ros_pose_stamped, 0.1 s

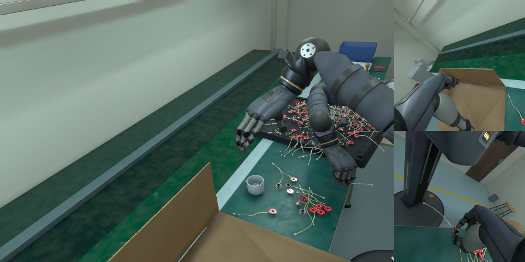R 274 -176 64, 0 0 -100, -30 95 0, 6, tips 15 32 124, 16 62 125, 6 44 66, -10 42 59, -22 41 53. L 617 -53 377, 0 0 -100, -100 0 0, 96, tips 15 12 123, 21 -106 124, 4 -106 125, -13 -107 122, -28 -104 102. Camera 870 547 765, -13 -87 -48, -97 20 -9
right_pose: {position: {x: 0.2743, y: -0.1759, z: 0.0635}, orientation: {x: -0.151, y: 0.989, z: -0.002, w: 0.001}}
right_gripper: {position: 0.0055}
right_thumb: {thumb_x: 0.0149, thumb_y: 0.0324, thumb_z: 0.1236}
right_index: {index_x: 0.0157, index_y: 0.0617, index_z: 0.1251}
right_middle: {middle_x: 0.0062, middle_y: 0.0441, middle_z: 0.0659}
right_ring: {ring_x: -0.0101, ring_y: 0.0419, ring_z: 0.0588}
right_little: {little_x: -0.0216, little_y: 0.0409, little_z: 0.0531}
left_pose: {position: {x: 0.6175, y: -0.0532, z: 0.3770}, orientation: {x: 0.707, y: -0.707, z: 0.000, w: 0.000}}
left_gripper: {position: 0.0960}
left_thumb: {thumb_x: 0.0151, thumb_y: 0.0120, thumb_z: 0.1231}
left_index: {index_x: 0.0211, index_y: -0.1057, index_z: 0.1242}
left_middle: {middle_x: 0.0040, middle_y: -0.1062, middle_z: 0.1253}
left_ring: {ring_x: -0.0125, ring_y: -0.1069, ring_z: 0.1215}
left_little: {little_x: -0.0281, little_y: -0.1044, little_z: 0.1022}

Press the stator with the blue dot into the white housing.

right_pose: {position: {x: 0.2996, y: -0.1860, z: 0.0948}, orientation: {x: -0.091, y: 0.996, z: -0.006, w: -0.003}}
right_gripper: {position: 0.0000}
right_thumb: {thumb_x: 0.0159, thumb_y: 0.0389, thumb_z: 0.1226}
right_index: {index_x: 0.0167, index_y: 0.0553, index_z: 0.1231}
right_middle: {middle_x: 0.0061, middle_y: 0.0443, middle_z: 0.0660}
right_ring: {ring_x: -0.0101, ring_y: 0.0419, ring_z: 0.0578}
right_little: {little_x: -0.0211, little_y: 0.0408, little_z: 0.0530}
left_pose: {position: {x: 0.6172, y: -0.0533, z: 0.3768}, orientation: {x: 0.707, y: -0.707, z: 0.000, w: 0.000}}
